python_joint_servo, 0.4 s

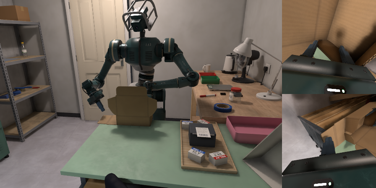R joints -3 32 -1 111 64 -84 16, 392 -225 888, 21 57 -80, -3 82 57, 0. L joints 51 32 -91 114 8 -88 5, 448 107 890, 67 11 -74, -73 -10 -68, 71. Torso joints 483. Base. Camera 1531 297 1393, -93 -20 -31, -20 98 -3
right.servo_j([-0.044, 0.551, -0.009, 1.932, 1.113, -1.465, 0.284])
right.gripper.move(0.000)
left.servo_j([0.886, 0.566, -1.581, 1.985, 0.144, -1.528, 0.087])
left.gripper.move(0.071)
torso.move(0.483)
base.move(0.000, 0.000, 0.000)

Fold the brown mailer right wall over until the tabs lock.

right.servo_j([-0.182, 0.530, 0.144, 1.842, 1.258, -1.320, 0.078])
left.servo_j([0.880, 0.567, -1.575, 1.966, 0.179, -1.505, 0.082])
left.gripper.move(0.069)
